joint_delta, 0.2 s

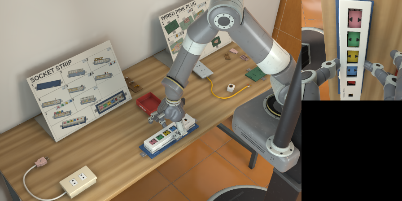R joints -55 36 -15 128 21 18 8, 383 266 49, 5 0 -100, 99 9 5, 49, tips 0 -36 175, 30 95 176, 0 36 178, -30 94 176. Torso joints 810. Base. Camera -527 1008 1318, 60 -42 -68, -58 -82 0

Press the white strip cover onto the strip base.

R504503502499502498500485t500528490i500500500m500456482r500500500 B500500500
